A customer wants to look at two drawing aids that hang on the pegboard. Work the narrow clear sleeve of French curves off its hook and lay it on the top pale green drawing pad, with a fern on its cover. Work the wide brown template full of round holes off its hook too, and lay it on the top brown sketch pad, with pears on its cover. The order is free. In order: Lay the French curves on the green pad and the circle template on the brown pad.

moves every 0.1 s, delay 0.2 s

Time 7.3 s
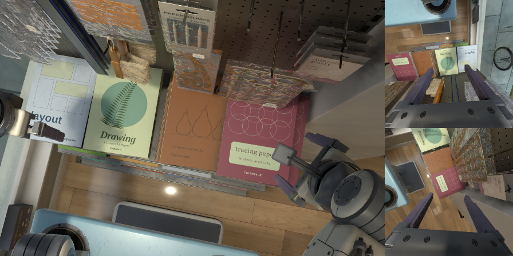C581 R550663262495596529558480579080e513614184 L433668274500600500402500519080e428613201

hold
L502503499498498498500
L505509497496496495497
L508516495493493492500
L511521493490490489500
L513525492488488487500
L515527492487487485497
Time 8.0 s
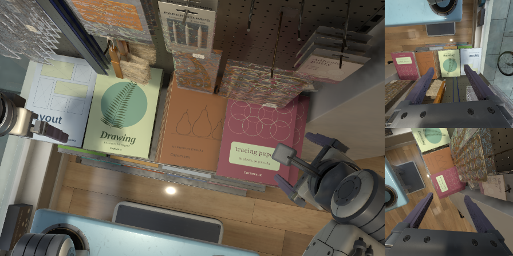C581 R550663262495596529558480579080e513614184 L436672272508599493401509512077e429613203

L516528493487487485500
L516527493487487485500
L516527494487486485500
L516527495487486484496
L516527496487486484500
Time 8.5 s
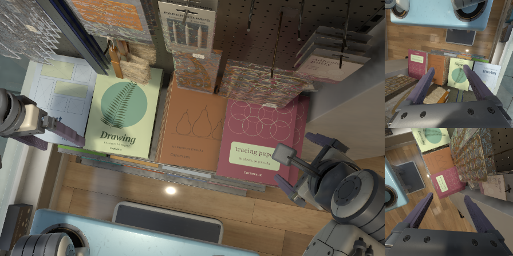C581 R550663262495596529558480579080e513614184 L442684269533592478406531489074e429613211

L516526498487487485500
L516526499487487485500
L517526500487487485496
L517526501487486485500
L516525503487486485500
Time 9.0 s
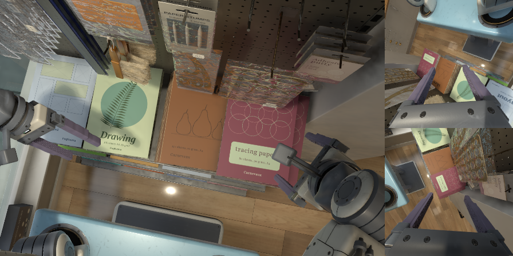C581 R550663262495596529558480579080e513614184 L449696268558576470420546463066e427614223

L516525504487486485500
L517525506487486485496
L517525508487486485500
L517525510487486485500
L517526511487487485500
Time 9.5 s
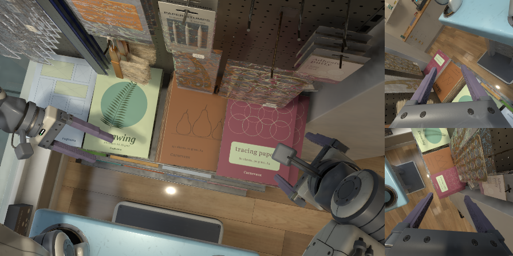C581 R550663262495596529558480579080e513614184 L457707270579555471441553438062e421618240

L517525512487487485497
L517525513487486485500
L516525515487486485500
L516525517487486485500
L516525518487486485496
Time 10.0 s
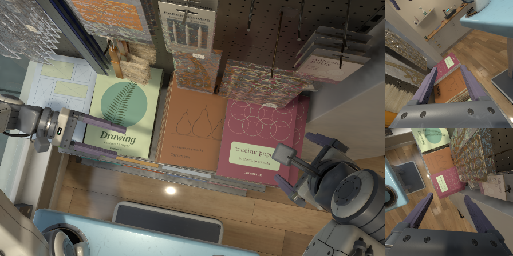C581 R550663262495596529558480579080e513614184 L464718276593530480468549419059e413631261

L517525519487486485500
L517525520487486485500
L516526521486486485500
L516526522487486485496
L516526523487486485500
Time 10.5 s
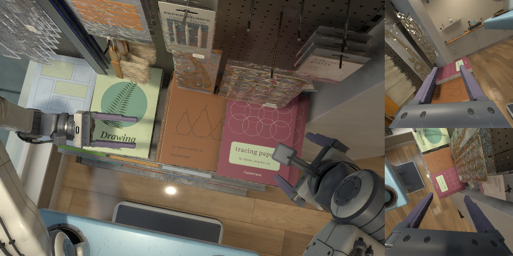C581 R550663262495596529558480579080e513614184 L471728284600505497495535407055e410652279

L516526523487486485500
L516524525487487485500
L517522528488487486500
L518518532489489488500
L520513534490490490500
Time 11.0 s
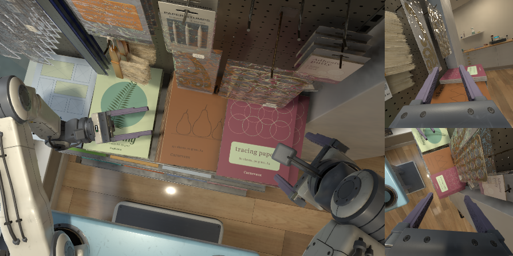C581 R550663262495596529558480579080e513614183 L478739295597484517520515403051e415676291

L519508534492492491500
L517505530494493493500
L512502522496495495500
L507501513
L503500506
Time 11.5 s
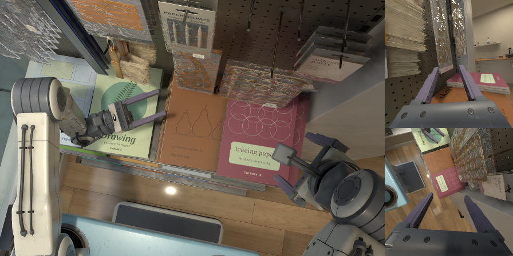C581 R550663262495596529558480579080e513614183 L486743308592474530532501405051e427686293

L501500503
hold
hold
L501500501
L507499506
L514499511
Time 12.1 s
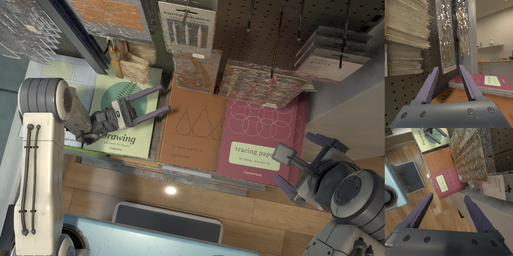C581 R550663262495596529558480579080e513614184 L487743310591474532533500405051e429687293

L522498515
L525496515
L527494513
L527493510
L525493507
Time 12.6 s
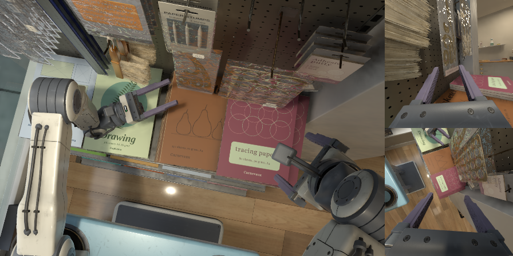C581 R550663262495596529558480579080e513614184 L494742315591474531532500405051e437685293

L521494505500501500493
L512496499499505501500
L502498493499509501486
L495499489498512500500
L493500488499513500500
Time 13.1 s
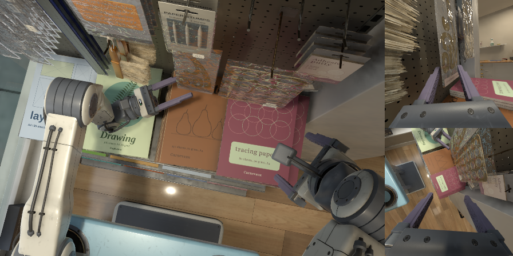C581 R550663262495596529558480579080e513614184 L503740317592474529529499404032e442683292

L495500491499510500500
L497500495
hold
L500500499500501500486
hold
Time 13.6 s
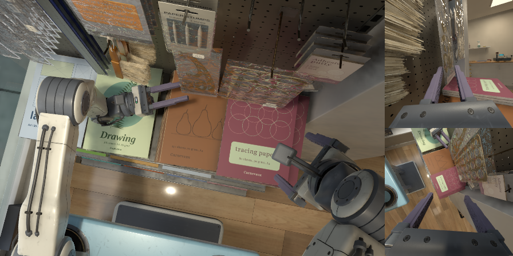C581 R550663262495596529558480579080e513614184 L501740313595475516516498401030e439683292

hold
hold
L500500500500500500484
hold
hold
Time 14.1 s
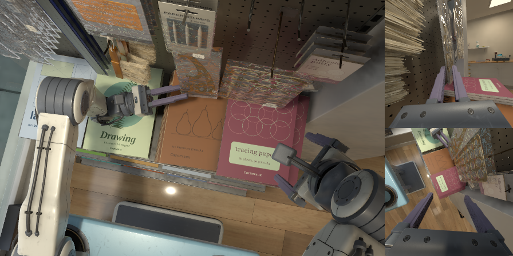C581 R550663262495596529558480579080e513614184 L501740313596475515515498401006e439683293

hold
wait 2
L498499491497503501500
L496497482493506501500
L494496476491509501500
L494496474490510501500
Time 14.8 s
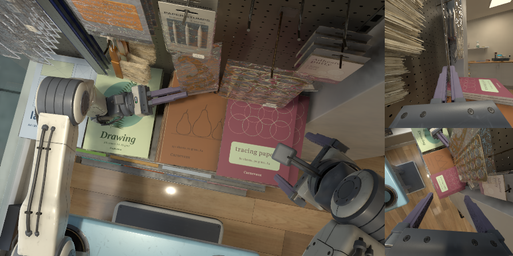C581 R550663262495596529558480579080e513614184 L501740311596475514514496401006e438682292

L494494470490508501500
L493491466490506501500
L494490467491504501500
L494489470493504501500
L495490472494503500500
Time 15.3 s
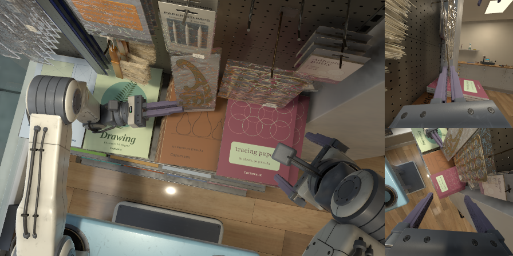C581 R550663262495596529558480579080e513614184 L498737299597479507503481402006e435677292

L494489471494503500500
L493489467494502500500
L493490465495502501500
L495494473497501500500
hold
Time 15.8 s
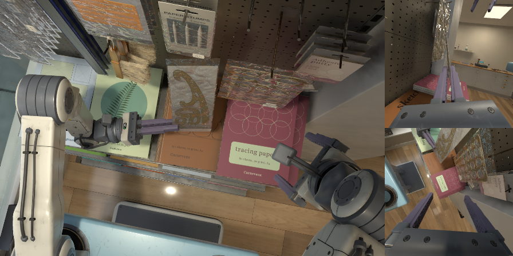C581 R550663262495596529558480579080e513614184 L495733286598480506500472404006e433672290

L499499495
hold
hold
hold
L493504490496500501500
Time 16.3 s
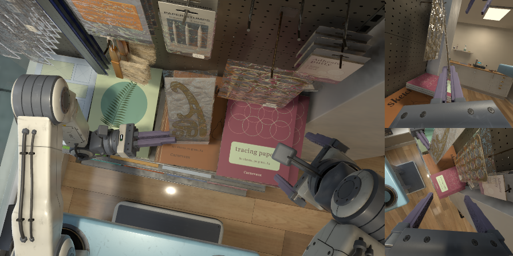C581 R550663262495596529558480579080e513614184 L494732280598480505499470405006e432672291

L485508479493499502500
L475514468489499504500
L469518461486499505500
L464521458482499505500
L461523457480498505500
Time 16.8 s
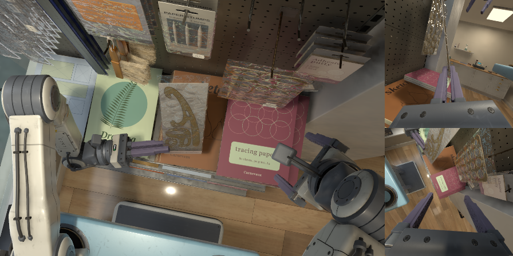C581 R550663262494596529558480579080e513614184 L487736271598485509502459409006e422677291

L460525458479498506500
L459526460479499506500
L459526464479499507500
L459527467478499507500
L460528470478499507500
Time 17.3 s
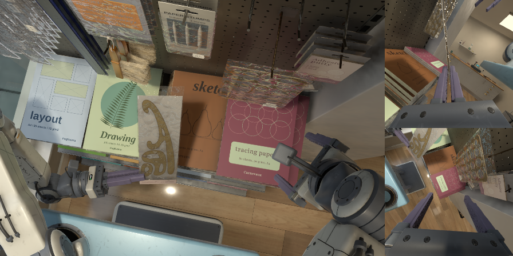C581 R550663262494596529558480579080e513614184 L470746254599497515510434426006e383689280

L460529473478499507500
L460529476478499507500
L460529480478498507500
L461529485478498507500
L462528491478498508500
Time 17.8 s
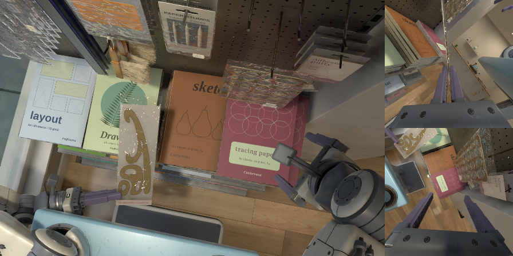C581 R550663262494596529558480579080e513614184 L453758243598511517518415451006e357688250

L466527500478499507500
L470525511480499506500
L477522525483499505500
L483518538486498505500
L491515551488498504500
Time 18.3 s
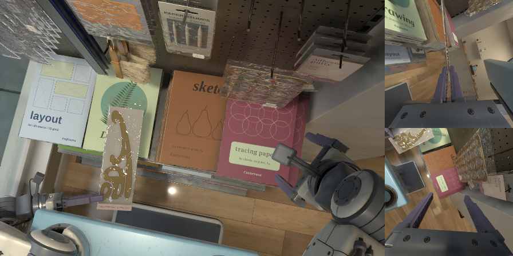C581 R550663262495596529558480579080e513614184 L439769244596525513528406480006e355684247

L496514559491498503500
L500516560493499502500
L501518556495499502500
L503520545
L503521534
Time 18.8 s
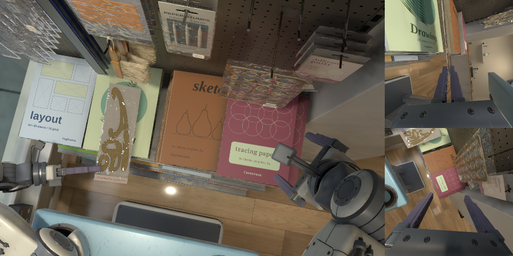C581 R550663262495596529558480579080e513614183 L437776267594532510533406494006e370683267

L503519522500498500500
L503515513
L502509506500499500500
L501505502500500501510
L500504501501500505508
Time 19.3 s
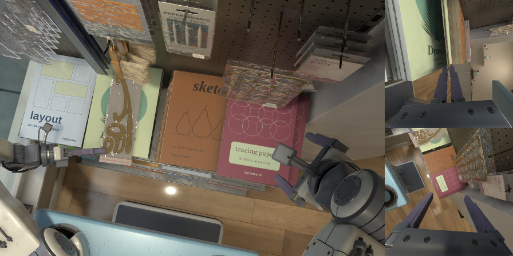C581 R550663262495596529558480579080e513614184 L438783277594532511533406496006e375690274

L500504500502500509505
L500504500503500514500
L500504500503500519500
L499504500503500522500
L496503500503500522500
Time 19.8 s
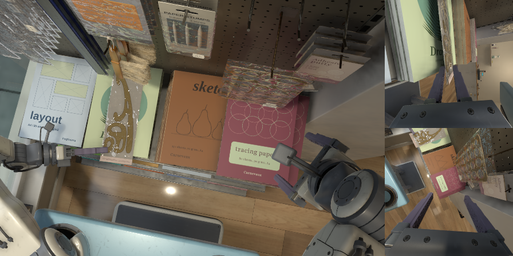C581 R550663262495596529558480579080e513614184 L438785277588545512546411493021e378683275

L491503500502500518500
L486502501501500512500
L484501502501500507500
L482500503501500503504
L481496503
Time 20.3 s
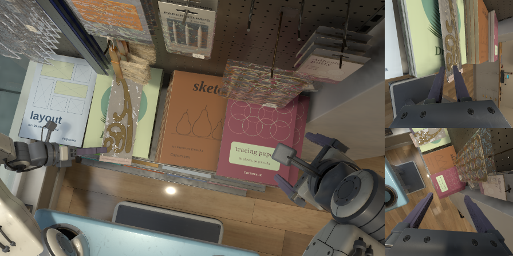C581 R550663262495596529558480579080e513614184 L434786278575564513566425491020e382672275

L481493503
L487493502
L493496501
hold
hold
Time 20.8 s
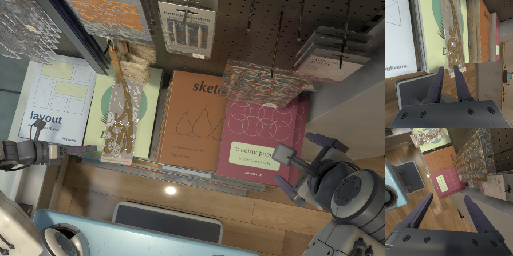C581 R550663262495596529558480579080e513614184 L428784279575565514566426490024e379670271

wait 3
L501489500504501499503
L502478501508502497510
L505468502513502496500
L511463504517503494500
L520462505519503494500
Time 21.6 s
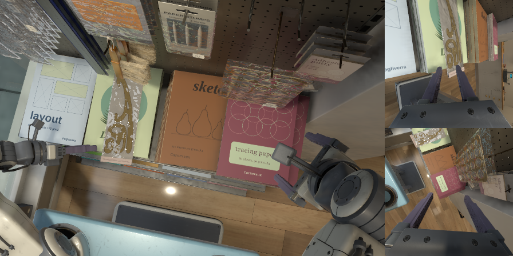C581 R550663262495596529558480579080e513614184 L428780279576563516565425485034e378666269

L529464506521503493504
L539468506521503493500
L545472507522503493500
L549474508522503493500
L550475508522503492503
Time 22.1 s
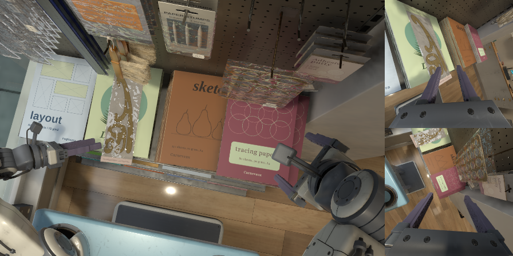C581 R550663262495596529558480579080e513614184 L439765281582549529557428461038e382661270

L551475507522503493500
L551474507521503493500
L551474507521503493500
L550474506522503493504
L550475506522503492500
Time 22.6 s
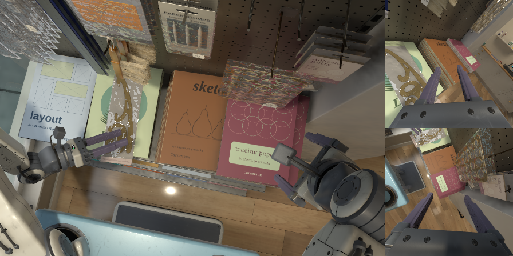C581 R550663262495596529558480579080e513614183 L461754285588529537547439437041e398666282

L550474505522503492500
L551474505522503493500
L551474505522503493503
L550474505521503493500
L549475506521503492500
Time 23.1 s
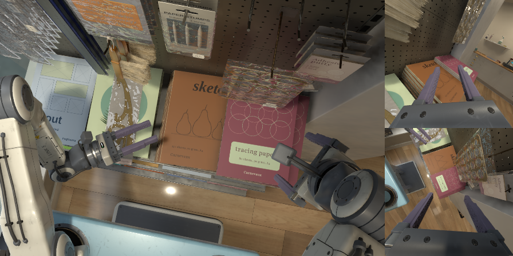C581 R550663262495596529558480579080e513614183 L483743287592507539538459417049e425670290

L547477509521503493500
L545479513521503493500
L540482518520503493500
L535486522518502493500
L527490522515502495500
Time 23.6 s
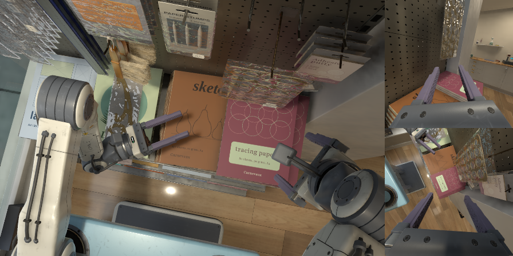C581 R550663262495596529558480579080e513614183 L504733291593486533531483406048e450670287

L520493520512501496500
L512496514508501498500
L507499508
hold
L501500501
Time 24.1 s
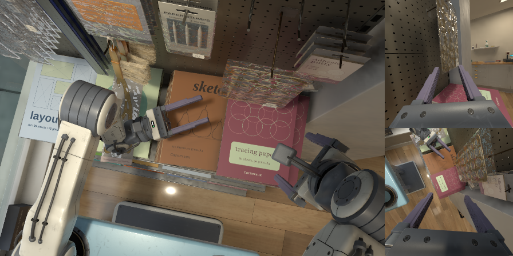C581 R550663262495596529558480579080e513614184 L514729300593474527528500404048e456672286

hold
hold
L506500506
L513500511
L520499515
L523497515
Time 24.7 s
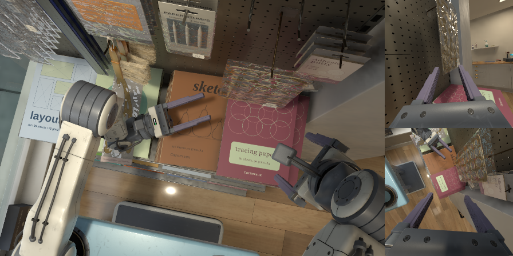C581 R550663262495596529558480579080e513614184 L515729301593474527528500404048e457672286

L525495512
L525494509
L524494506
L520494504500501500495
L512496497499506500500
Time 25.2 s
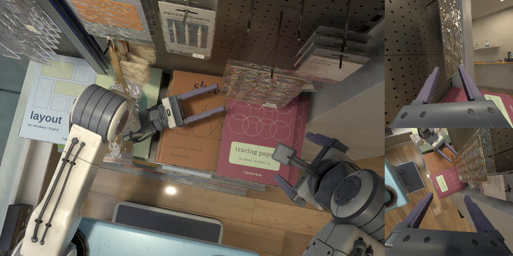C581 R550663262495596529558480579080e513614184 L525728307593474526527500404048e463671283

L503498490499512500483
L497499485498516500500
L495500484498517500500
L496500488499513500500
hold
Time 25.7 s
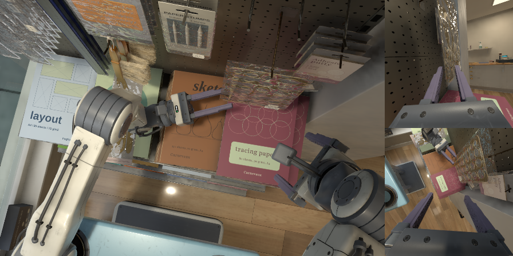C581 R550663262495596529558480579080e513614184 L529727304596474514514498401030e461671283

hold
L500500499500501500486
hold
hold
hold
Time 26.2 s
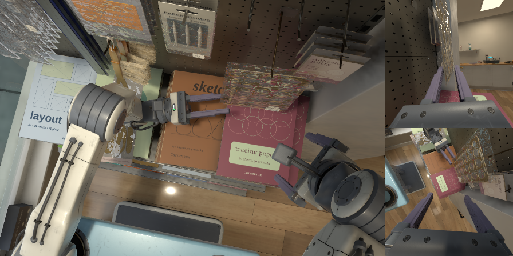C581 R550663262495596529558480579080e513614184 L528727301597474505505498400016e460671284

L500500500500500500484
hold
hold
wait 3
L499498492497500501500
L497497484493501501500
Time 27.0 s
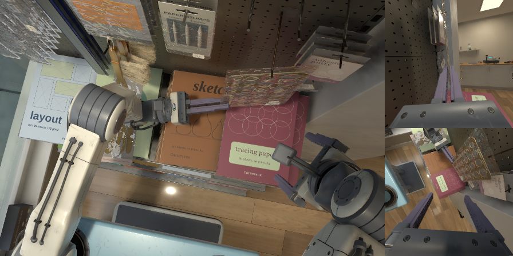C581 R550663262495596529558480579080e513614184 L528727301597474505505498400005e460671284

L496496477491501502500
L495495475490502502500
L494493472490502502500
L494491470490503502500
L494490470492503501500
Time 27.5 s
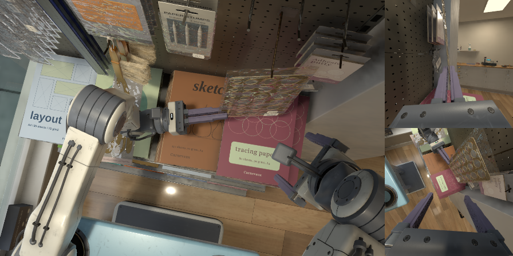C581 R550663262495596529558480579080e513614184 L526725293597478507504485401005e461666282

L495490473493503501500
L495490474494503500500
L495489474494503500500
L494490470494503500500
L493491467495502501500
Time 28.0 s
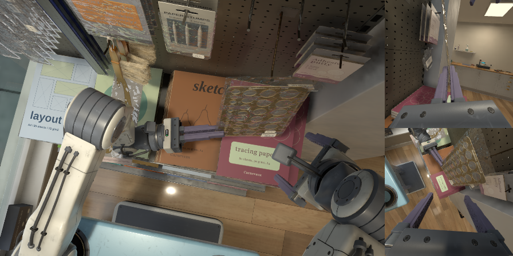C581 R550663262495596529558480579080e513614184 L524721281598480506501474403005e462660278

L495494474
hold
hold
hold
hold
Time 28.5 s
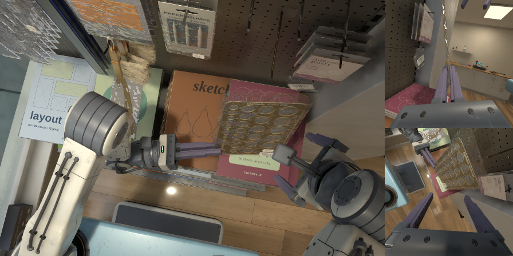C581 R550663262495596529558480579080e513614184 L522719272598481505499470405005e464658276

L495505498495500500500
L489511496490500501500
L483518495485500502500
L479522496482500503500
L477526499480500504500
L476528501479500504500
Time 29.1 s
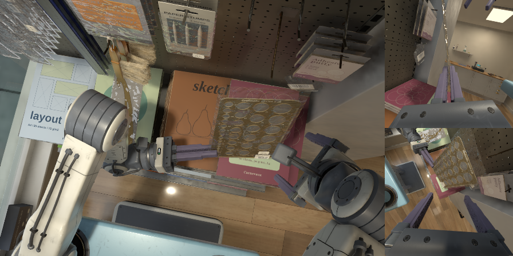C581 R550663262495596529558480579080e513614184 L518723270598483507500458409005e461662280

L476529503478500504500
L476529503477500505500
L475529502477500505500
L475529500478500505500
L475529499478500504500
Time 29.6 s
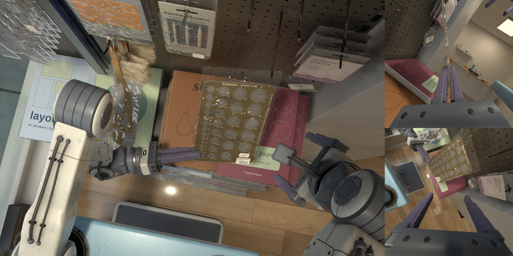C581 R550663262495596529558480579080e513614184 L508735271599493512504431427005e450671287

L475529498478500504500
L475528497478500504500
L474529496477500505500
L474529496477500505500
L475529498478500504500
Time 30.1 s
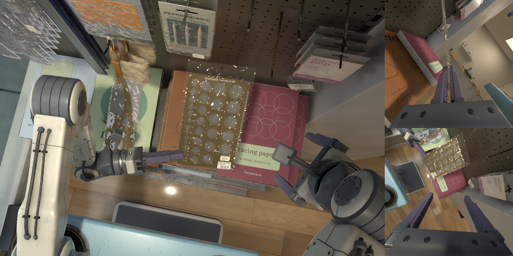C581 R550663262494596529558480579080e513614184 L497747270599503512509412454005e434679292

L476529500479500504500
L478529503479500504500
L484530507482500504500
L491530511486500503500
L498528514491500502500
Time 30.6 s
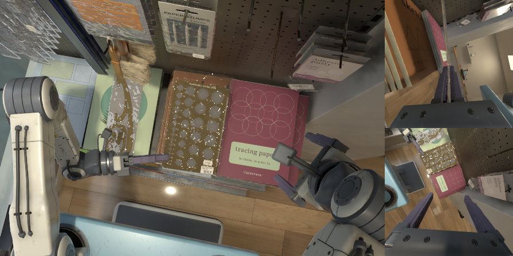C581 R550663262494596529558480579080e513614184 L486760270599513509515402486005e420685293

L503526515494500501500
L505521512
L505516509
hold
L502504502500500501510
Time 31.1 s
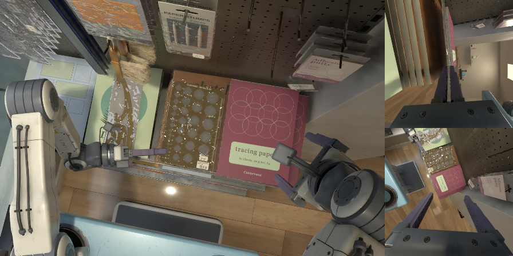C581 R550663262495596529558480579080e513614184 L486771276598517507517401497005e421691293

L501502501501500504509
L500503500502500508511
L500504500503500514500
L500504500503500519500
L499503500504500522500
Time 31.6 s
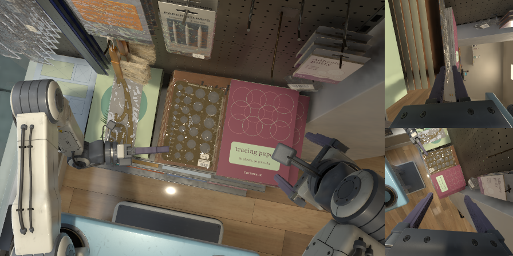C581 R550663262495596529558480579080e513614184 L487774277597522508523403496021e424688293

L496503500504500523500
L491503501504500523500
L487502502504500522500
L485502502503500519500
L484501502502500515504
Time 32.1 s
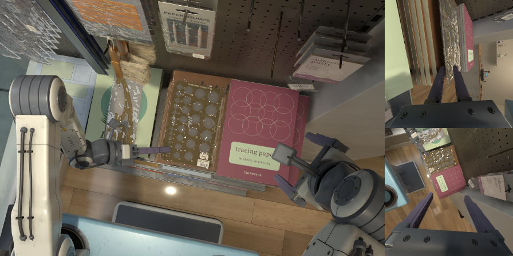C581 R550663262495596529558480579080e513614184 L485775277585552510552415491021e432670290

L482497503501500509500
L481493503
L486493502
hold
hold
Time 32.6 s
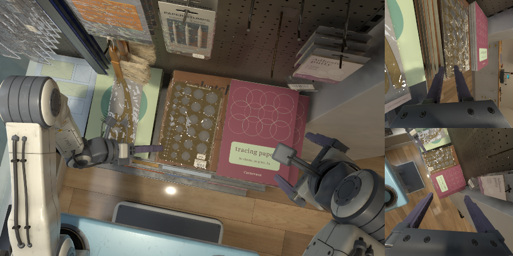C581 R550663262495596529558480579080e513614184 L478774278575565511566425489025e429661286

hold
hold
L491493500500500500506
L482485500500500500519
L471477501
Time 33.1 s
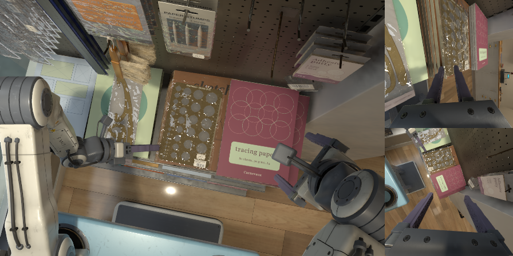C581 R550663262495596529558480579080e513614184 L476773278575565511566425489031e428660286

L464472502500500500514
L457469506
L453468509500500500515
L451470511
L451472513500500501507
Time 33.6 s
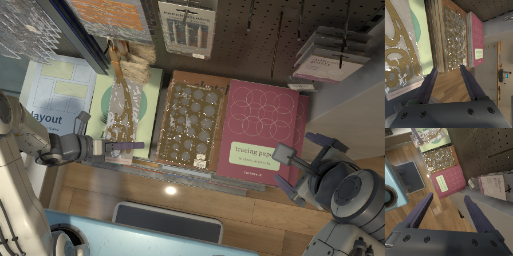C581 R550663262494596529558480579080e513614184 L461761280575565512566425489073e411647276

L456476512
L463480510
L477488506
L489494503
hold
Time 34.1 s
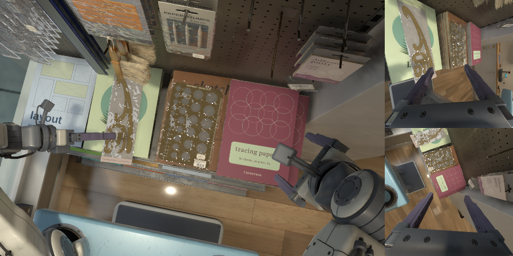C581 R550663262495596529558480579080e513614184 L443752284575565512566426489080e402638264

hold
hold
hold
hold
hold
